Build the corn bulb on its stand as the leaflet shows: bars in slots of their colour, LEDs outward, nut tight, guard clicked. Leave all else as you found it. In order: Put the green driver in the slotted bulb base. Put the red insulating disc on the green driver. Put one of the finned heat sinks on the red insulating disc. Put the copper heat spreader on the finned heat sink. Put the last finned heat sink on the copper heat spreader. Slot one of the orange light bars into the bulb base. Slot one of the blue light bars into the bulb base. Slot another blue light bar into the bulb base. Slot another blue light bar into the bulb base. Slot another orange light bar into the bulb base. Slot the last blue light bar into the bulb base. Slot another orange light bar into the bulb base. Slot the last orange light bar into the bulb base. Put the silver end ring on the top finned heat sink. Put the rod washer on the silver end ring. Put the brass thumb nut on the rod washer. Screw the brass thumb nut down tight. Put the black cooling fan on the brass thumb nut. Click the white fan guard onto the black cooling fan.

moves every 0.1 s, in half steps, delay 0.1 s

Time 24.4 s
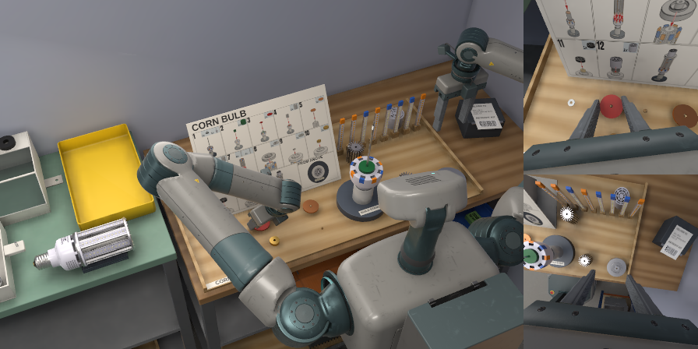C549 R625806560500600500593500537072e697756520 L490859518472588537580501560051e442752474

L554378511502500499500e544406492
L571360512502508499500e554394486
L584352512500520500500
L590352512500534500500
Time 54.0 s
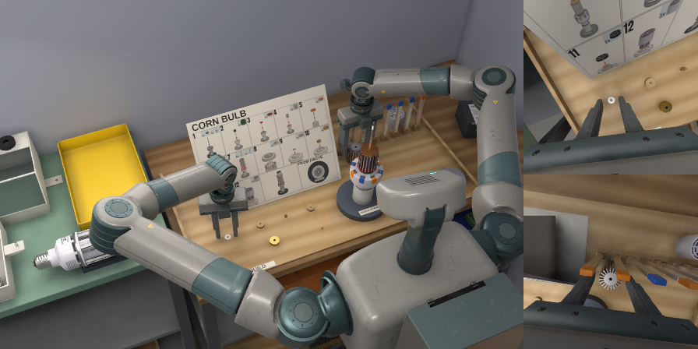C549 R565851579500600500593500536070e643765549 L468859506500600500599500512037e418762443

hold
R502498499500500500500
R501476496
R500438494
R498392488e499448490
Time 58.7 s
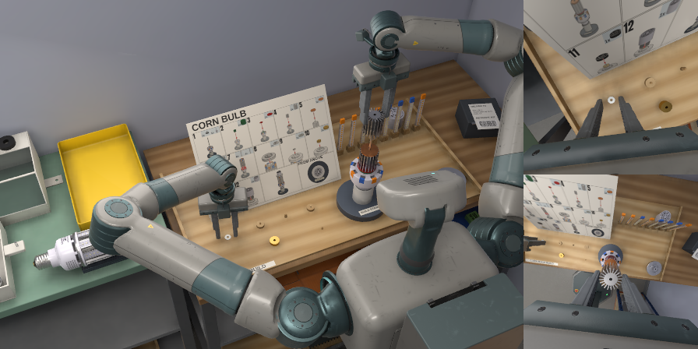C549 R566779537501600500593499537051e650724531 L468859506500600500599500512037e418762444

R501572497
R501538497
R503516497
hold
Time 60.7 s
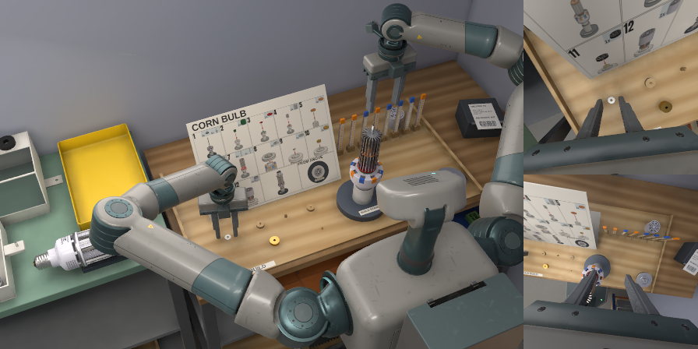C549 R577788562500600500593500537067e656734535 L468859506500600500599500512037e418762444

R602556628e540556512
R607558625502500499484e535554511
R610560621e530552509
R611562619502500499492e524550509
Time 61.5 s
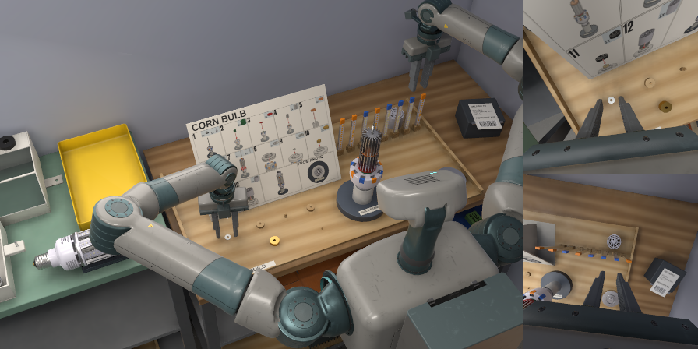C549 R611808602500600499593500537027e667751538 L468859506500600500599500512037e418762444

R549572540
R525552519
R508528506
R502512499
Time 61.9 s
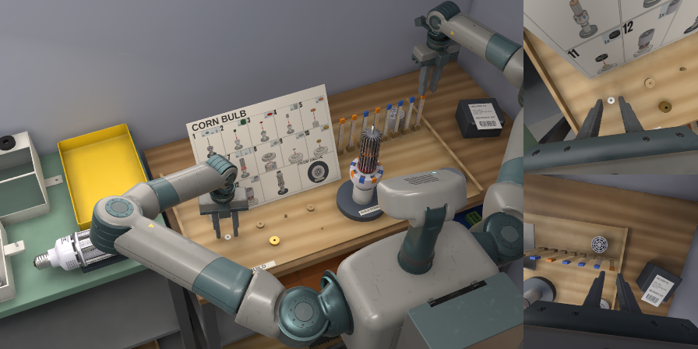C549 R620820609500600500593500537027e669758540 L468859506500600500599500512037e418762444

hold
L499498498
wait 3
R499496496
hold
hold
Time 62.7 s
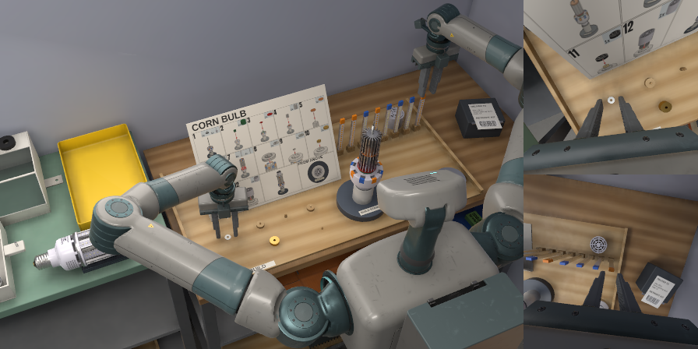C549 R620821609500600500593499537027e669759540 L468858506500600500599500512037e418762444

R499518498
R497540499
R497552499e497520505
R500546500501500502500e499518504
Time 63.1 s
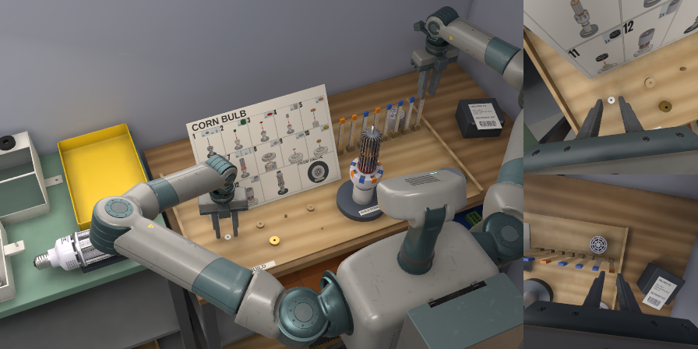C549 R620824609500600500593499537027e670760540 L468858506500600500599500512037e418762443

R499530498
hold
hold
hold
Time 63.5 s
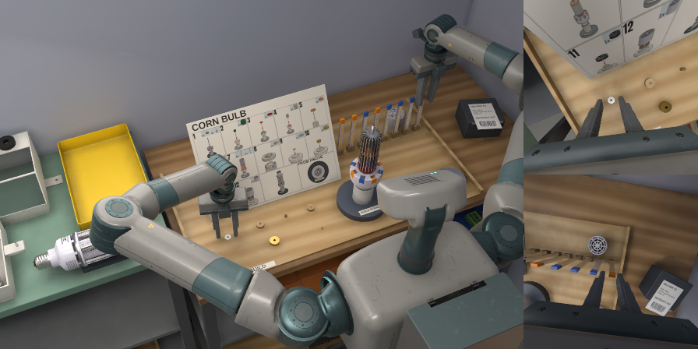C549 R619830609500600500593500537027e670762540 L468858506500600500599500512037e418762443

hold
R501498497500500500481
hold
hold
hold
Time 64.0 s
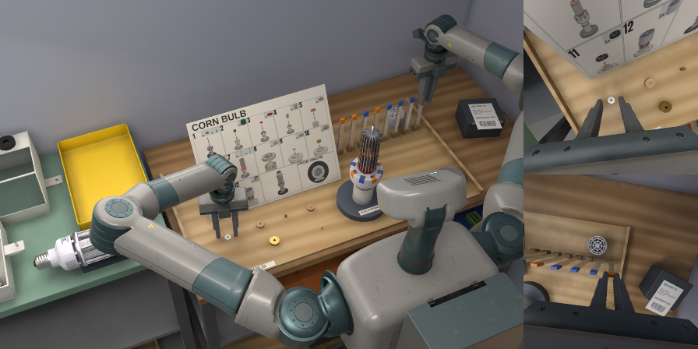C549 R620830609500600500593500537013e670762540 L468858506500600500599500512037e418762443

R499482498
R499454498500500500495
R501424489500504500504
R506402475500512500500
R509388453500526500500
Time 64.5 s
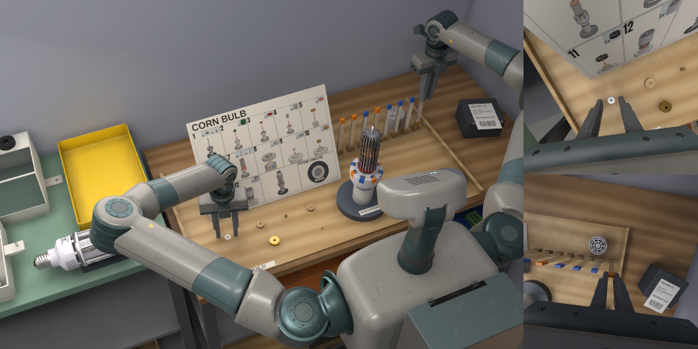C549 R620825609500600500593500537013e670760540 L468859506500600500599500512037e418762443

R513378430500542500500e531446466
R498386418500562500500e526436464
R472410417497584499500e509438472
R444440422497602499500e491448484
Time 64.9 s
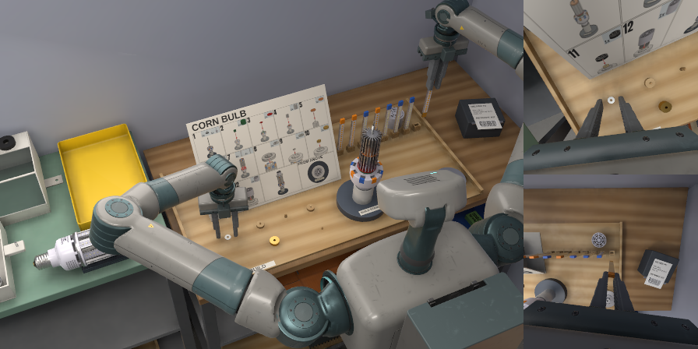C549 R621806601499600501598500518013e675752534 L468858506500600500599500511037e418762443

R423462429497614499500e475456496
R415474434498618501500e468460500
R411478435500620500500e464458499
R410478433501622502500e458456501
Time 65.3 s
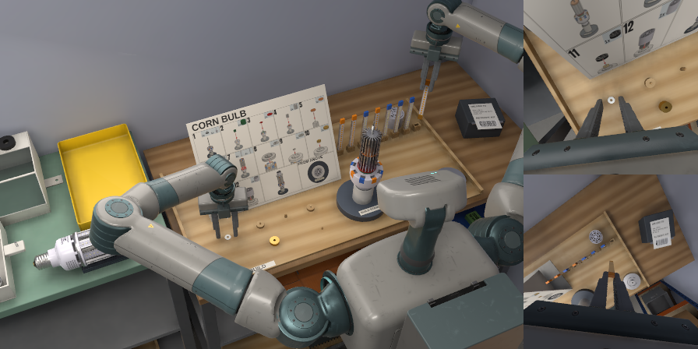C549 R611798589501600501591499459013e673743532 L468859506500600500599500512037e418762444

R408480432501624502500e455452498
R408478434501626502500e449450498
R408480434499626503500e442446496
R406478432499628503500
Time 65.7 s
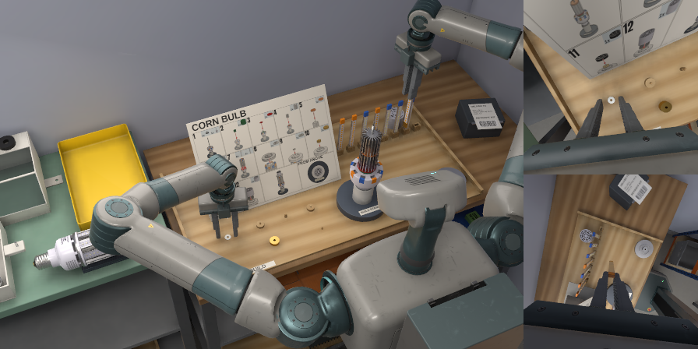C549 R596795578501600501545500411013e667735531 L468859506500600500599500512037e418762444

R403478431501630502500
R403478431500632500500e426436487
R403478431500632500500e420432482
R403478431500632500500e416428475
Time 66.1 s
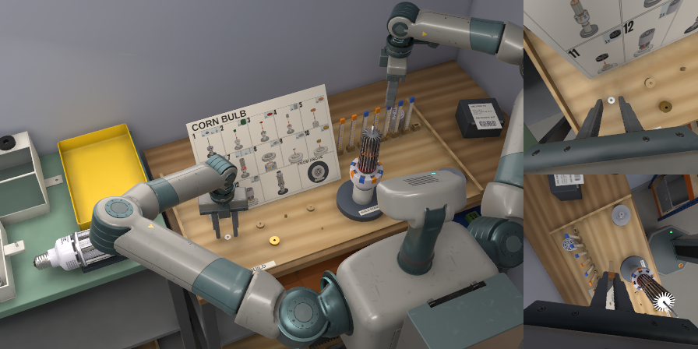C549 R581792568501600500474500403013e657726530 L468858506500600500599500512037e418762443

R410480431501624502500e418432470
R422482435501610502500
R444488439501584502500
R472494442500552500500
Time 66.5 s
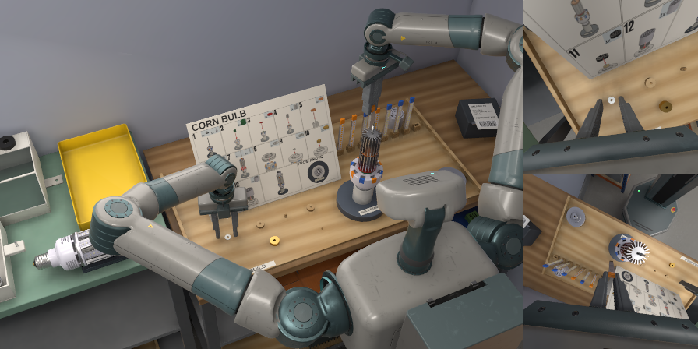C549 R565789557501600500418500443013e644714525 L468859506500600500599500512037e418762444

R494502449500526500500
R503510465
R504512482
R504510492
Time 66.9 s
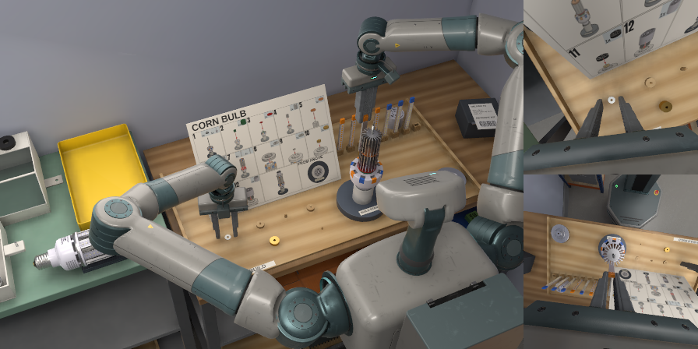C549 R562789549501600500407501463013e642709521 L468859506500600500599500512037e418762444

hold
hold
hold
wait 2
R502498499
